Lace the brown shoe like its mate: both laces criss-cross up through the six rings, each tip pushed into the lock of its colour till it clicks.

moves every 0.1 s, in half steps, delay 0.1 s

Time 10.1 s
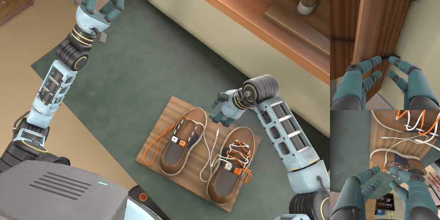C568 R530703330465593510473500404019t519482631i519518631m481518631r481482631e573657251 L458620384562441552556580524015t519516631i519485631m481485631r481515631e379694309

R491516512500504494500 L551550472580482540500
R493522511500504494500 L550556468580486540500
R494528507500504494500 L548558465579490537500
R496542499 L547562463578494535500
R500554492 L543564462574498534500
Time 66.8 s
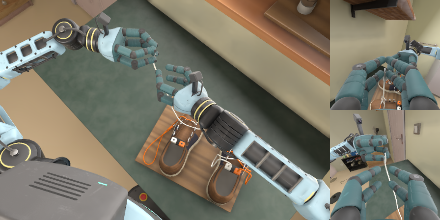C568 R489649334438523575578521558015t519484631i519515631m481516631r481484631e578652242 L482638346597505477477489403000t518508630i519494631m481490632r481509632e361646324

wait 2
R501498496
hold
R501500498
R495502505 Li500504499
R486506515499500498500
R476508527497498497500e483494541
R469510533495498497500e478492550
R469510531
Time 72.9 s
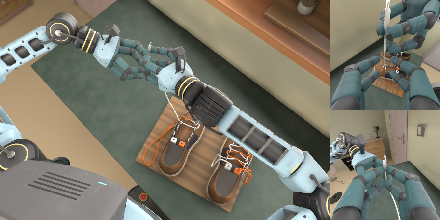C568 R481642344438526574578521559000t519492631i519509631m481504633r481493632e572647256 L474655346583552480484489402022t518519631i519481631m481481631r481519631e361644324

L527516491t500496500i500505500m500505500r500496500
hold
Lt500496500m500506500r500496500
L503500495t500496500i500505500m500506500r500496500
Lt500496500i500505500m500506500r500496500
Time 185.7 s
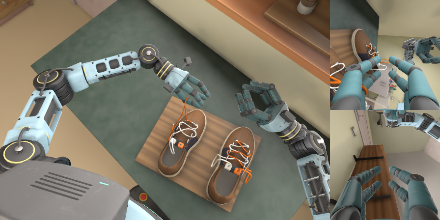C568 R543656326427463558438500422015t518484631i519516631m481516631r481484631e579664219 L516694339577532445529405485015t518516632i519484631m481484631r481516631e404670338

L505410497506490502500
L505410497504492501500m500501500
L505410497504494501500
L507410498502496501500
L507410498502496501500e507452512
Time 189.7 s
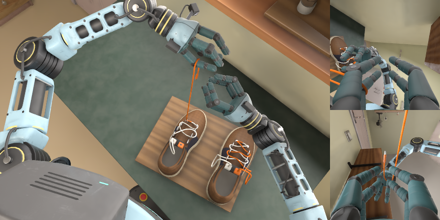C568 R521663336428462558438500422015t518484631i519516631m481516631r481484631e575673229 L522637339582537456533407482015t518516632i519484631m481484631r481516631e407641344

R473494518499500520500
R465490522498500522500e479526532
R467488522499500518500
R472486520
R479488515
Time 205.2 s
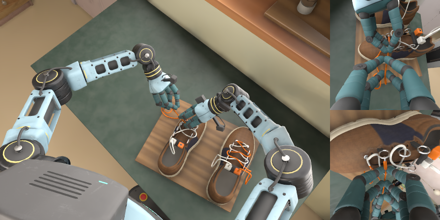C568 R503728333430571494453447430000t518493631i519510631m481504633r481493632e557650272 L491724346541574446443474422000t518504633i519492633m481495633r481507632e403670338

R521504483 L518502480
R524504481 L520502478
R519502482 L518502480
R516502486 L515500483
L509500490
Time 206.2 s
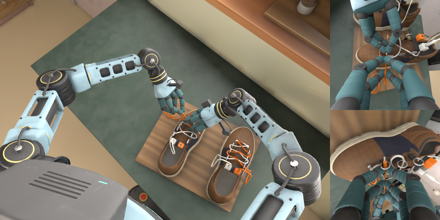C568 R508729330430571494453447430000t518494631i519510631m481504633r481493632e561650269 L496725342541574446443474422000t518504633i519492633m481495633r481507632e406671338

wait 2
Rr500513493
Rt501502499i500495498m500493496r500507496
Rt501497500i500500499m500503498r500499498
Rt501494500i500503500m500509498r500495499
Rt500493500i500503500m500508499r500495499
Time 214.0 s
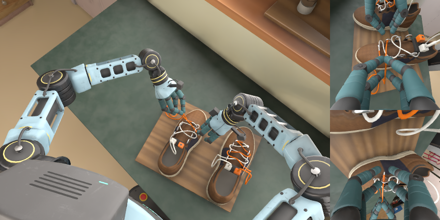C568 R521728320451587490449463422014t519485631i519515631m481515631r481485631e566638263 L496725341541574446443474422000t518504633i519492633m481495633r481507632e406671338

R491512494497512495500t500501500i500500501m500499500r500500501e502514499
R490518491497516495500t500503499i500496499m500496499r500503499e505518495
R488522491497516495500t500499500i500501500m500501500r500499500
R490524491497514495500t500500501i500499500r500501500
R492522492499510496500t500500501r500499501
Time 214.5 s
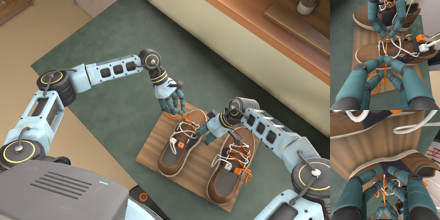C568 R519731320453588493442463428010t519487631i519513631m481512631r481487631e567640263 L496725341541574446443474422000t518504633i519492633m481495633r481507632e406671338

R494520490
R494518492
R496514493
hold
hold
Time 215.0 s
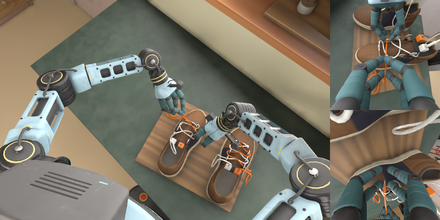C568 R518734318454589494439464430009t519487631i519513631m481513630r481486631e566641263 L496725341541574446443474422000t518504633i519492633m481495633r481507632e406671338

hold
Rt500506500i500495500m500497501r500506500
hold
Rt500506500i500495500r500506500
Rt500506499i500495500m500496500r500506499
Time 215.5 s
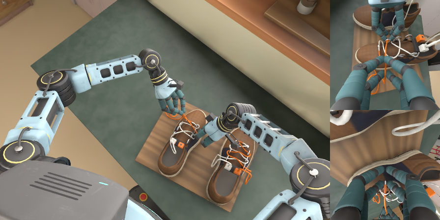C568 R518734318454589494439463430001t519492632i519509631m481511631r481491632e567641263 L496725341541574446443474422000t518504633i519492633m481495633r481507632e406671338

Rt500506499i500495500m500495500r500506499
Rt500506500i500495500m500499500r500501500
Ri500493499m500500499
Rt500503499i500494499m500498499r500502499
Rt500506497i500491496m500493498r500508497
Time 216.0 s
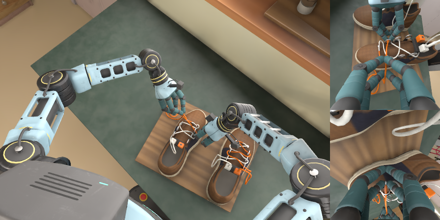C568 R519735318454588494439463430000t519496633i519508633m481511631r481493632e567641263 L496725341541574446443474422000t518504633i519492633m481495633r481507632e406671338

hold
hold
hold
hold
hold
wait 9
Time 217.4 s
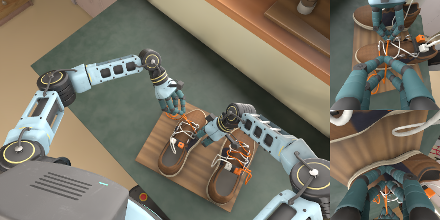C568 R518735318454589494439463430000t519496632i519508633m481511631r481495631e567641263 L496725341541574446443474422000t518504633i519492633m481495633r481507632e406671338

hold
hold
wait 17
R499500498495500497500 Lt500495498i500508497m500507497r500493497
R499496498490500491500e488500513 Lt500503499i500500498m500499498r500501498
R499492498483500485500 Lt500512499i500491499m500489499r500510499
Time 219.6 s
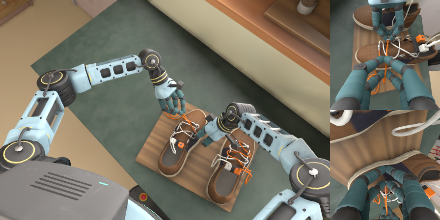C568 R519735318454589493439463430000t519496632i519508633m481510631r481494632e566641263 L496725341541574446443474422000t518504633i519492633m481495633r481507632e406671338

R499486498476500479500e471498532 Lt500515499i500488499m500486499r500513499
R501486498475498477500 Lt500512499i500489499
R505486497477494477500
R510492494483488479500e472504526
R515496491489482480500e478504519
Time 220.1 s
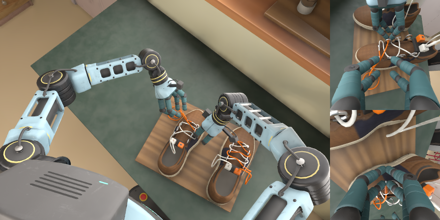C568 R519733318467592479435461435000t519496632i519508633m481510631r481494632e562640269 L496725341541574446443474422023t518520631i519481631m481481632r481519631e406671338

R520496487489480479500e478500519
R523494483486482476500e474496522
R525492482485486477500e479494515
R528490480487490480500e487498511
R526492478490492485500e500504500 L498494501
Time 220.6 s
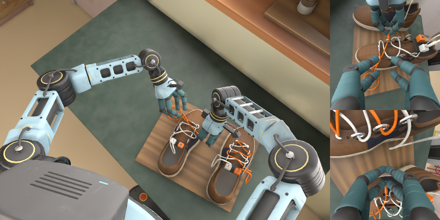C568 R524732315483593467437464431000t519496632i519508633m481510631r481494632e557640272 L496725341541574446443474422024t518520631i519480631m481480632r481520631e406671338

R527492476489494487500e503504497 L496490507
R526488478486492484500t500505497i500492496e492506508 L494482515
R524480486479490476500e474508522 L492476521
R520470493477484469500i500493497e461506529 L493462527
R519462499481480468500t500504498e462498527 L494450530
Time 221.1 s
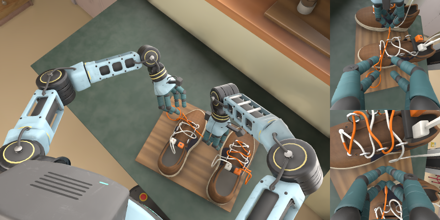C568 R530729311497590457437465431000t519496632i519508632m481510631r481494632e556640273 L495722344541574446443474422024t518520631i519480631m481480632r481520631e406670338

R522448504498472477500 L501426527
R526434511518462488500i500494497 L506406524501498498500t500496500i500504500m500504500r500496500
R531422516533454498500t500504498 L510406511499494496500t500497500i500504499m500506499r500495499
R532414521542450505500 L511416499498490491500t500497500i500503500m500503500r500497500
R531410525545448510500 L511432490497488489500t500497499i500504499m500505498r500495499
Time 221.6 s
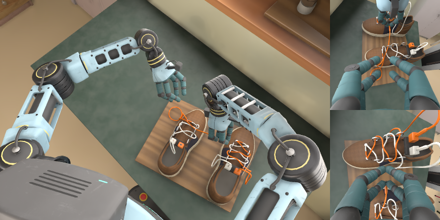C568 R535718314517592465451477416000t519496632i519508632m481510631r481494632e555633273 L496707349543573446444475421018t518517631i519483631m481484631r481517631e406664340

R528410526547448510500t500503498i500494497 L508442486497486487500t501500500i500499500m500500499r500500501
R524414525549448511500 L507448483495484486500t500500501i500500501m500499500r500501500
R521420524549448511500i500495498 L507450483495484486500t500500501e468492498
R516432519549448511500i500495498 L507450481495484486500e471490499
R510440515547448510500 L507450481495484486500
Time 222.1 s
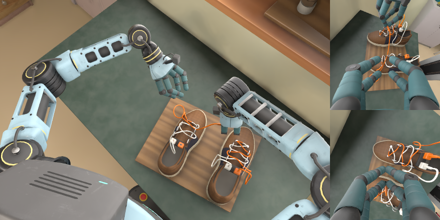C568 R540701320516599503485506401000t519495631i519508631m481510631r481494632e566620257 L498696347554568450450477416016t519516631i519483631m481484631r481516631e400662341

R507446512549446511500 L507450481495486486500
R506446510549446511500t500503499i500496498 L507450483495486486500r500499500
R503446511549448511500 L509450482495486486500
R503446511549448511500 L509450482495484486500
R501446511548448513500 L509450482496484484500
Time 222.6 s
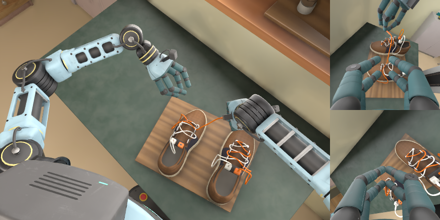C568 R542690324501592539519538410000t519495631i519508631m481510631r481494632e576621238 L500686344565561454457479412016t519516631i519484632m481484631r481516631e394661340

R501444511548448513500t500502498 L507450483496484484500
R499444510548448513500 L507450481495484486500
R499442510549448511500 L507450481495484486500
R500442508549448511500 L509452480495486486500
R498440508549448509500 L509454480497486487500
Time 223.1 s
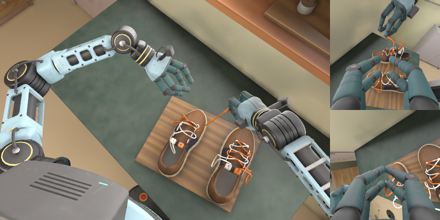C568 R541678327475574562543566439000t519495631i519508631m481510631r481494632e581629222 L502676341575553460466480408016t519516631i519484632m481484631r481516631e389660339

R498436506553450504500 L513456474498486485500
R496434501555456496500 L516460469496484484500
R493432494557462486500 L520464464496484484500
R490430489559466478500 L523466461495484486500
R488430484560470475500 L525466459495484486500
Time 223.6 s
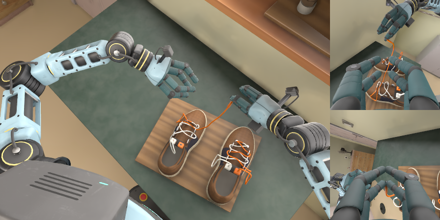C568 R540665328454550573558580482000t519495631i519508631m481510631r481494632e582636213 L506667336584544468474481405016t519516631i519484632m481484631r481516631e386659338

R486432482561470473500i500497498 L525468459495484486500
R487434480561472473500 L525468459496484484500e501484504
R485436477562472471500t500502499 L524468457496486484500e505484505
R486440476562472471500 L523466459498486485500
R486444476562472471500 L524466457495486486500
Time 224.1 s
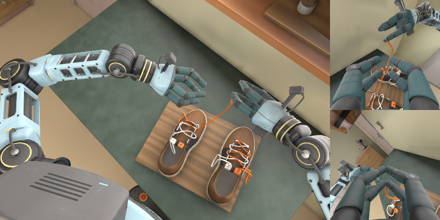C568 R537651324446528580571565525000t519495630i519508631m481510631r481494632e581640206 L511661328590535476483480404016t519516631i519484632m481484631r481516631e386657339

R486450474562472471500 L526468457495484486500
R484454473563472473500 L526468457495484486500
R485458471563472473500 L525468459495486486500
R486462474561472473500 L523468461497486487500
R490470477552478476500 L519472466497488487500
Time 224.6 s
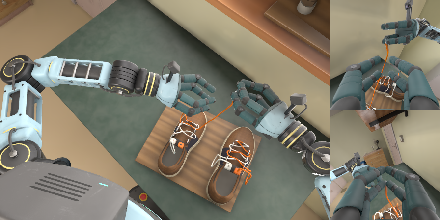C568 R535642319435507575573532560000t519495630i519508630m481510631r481494632e580643202 L517655320595527485491478403016t519516631i519484632m481484631r481516631e390655340

R490478483538482483500 L515478475499490489500
R493486488523488490500 L508486484498494493500
L502492492
hold
hold
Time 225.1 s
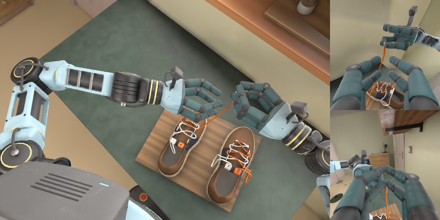C568 R534638316428499569569511572000t519495630i519508630m481510631r481494632e580644202 L520651316597522490495478403016t519516631i519484632m481484631r481516631e394658341

hold
hold
hold
hold
L496500499
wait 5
L511500499505502505500
L525502498507502512500
L540506498510504517500
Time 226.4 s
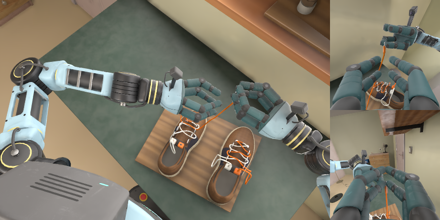C568 R533638316428498569568511572000t519495630i519508630m481510631r481494632e580644202 L520651316597522490495478403016t519516631i519484632m481484631r481516631e395658341

L546508498511504520500
L540510498
L528506497506502510500
L513504497
hold
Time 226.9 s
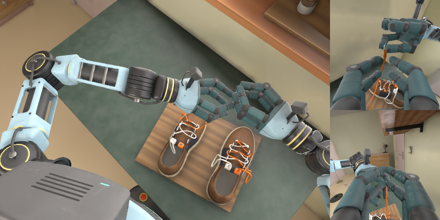C568 R534638316428498569568511572000t519495630i519508630m481510631r481494632e580644202 L528653316594533489494483402016t519516631i519484632m481484631r481516631e405654343

hold
Lt500494499i500506499m500504500r500495500
hold
Lt500494500i500506500m500505500
Lt500496500i500505500m500505500r500495500
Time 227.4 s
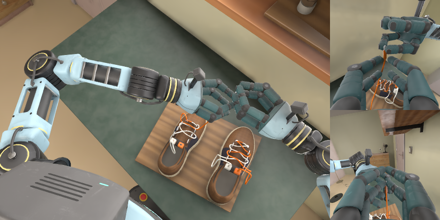C568 R533638316428498569568511572000t519495630i519508630m481510631r481494632e580644202 L529653316593534489494484401008t519511631i519487631m481486631r481513631e406654343

Lt500496500i500505500m500505500r500495500
Lt500499500i500501500m500505500
Lm500505500r500495500
Lm500505500r500495500
Lm500505500r500495500
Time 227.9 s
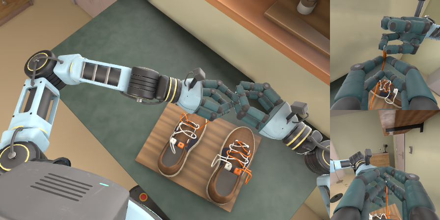C568 R534638316428498569568511572000t519495630i519508630m481510631r481494632e580644202 L529653316594534489494484401003t519509631i519490632m481493631r481507631e406654343

Lm500506499r500494499
Lt500497499i500504498m500504498r500496498
Lt500495498i500508497m500508496r500492496
Lm500507496
Li500507498r500493497
hold
